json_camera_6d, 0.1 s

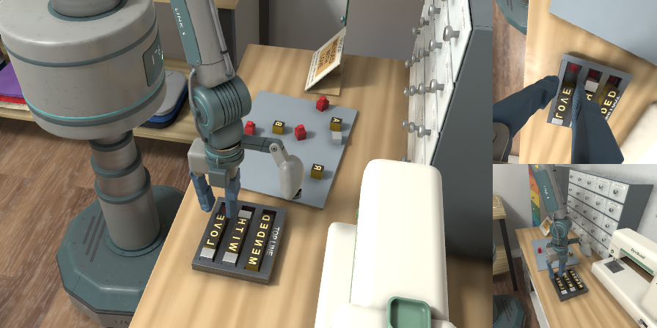R -35 81 1011, 3 72 69, 97 16 -20, 28. Camera 1581, -2 -71 -70
{"arm": {"position": [-0.035, 0.081, 1.011], "rotation": [0.250, -0.677, 0.692, 0.968, 0.156, -0.197], "gripper": 0.028}}

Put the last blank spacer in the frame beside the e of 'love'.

{"arm": {"position": [-0.024, 0.063, 1.009], "rotation": [0.165, -0.689, 0.706, 0.986, 0.097, -0.136], "gripper": 0.028}}
